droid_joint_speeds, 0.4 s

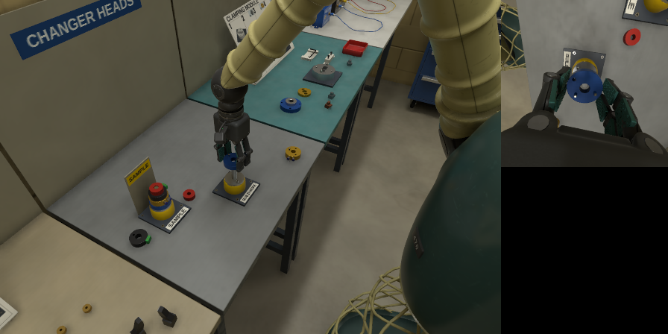R joints 152 -13 -12 120 28 -37 92, 630 -249 125, 0 0 -100, 87 -49 0, 56. Torso joints 621. Camera 481 426 755, 11 -71 -70, -99 -15 0

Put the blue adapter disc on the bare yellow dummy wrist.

[-0.12, 0.04, 0.03, 0.02, 0.04, 0.15, -0.03, 0.61, 0.000]
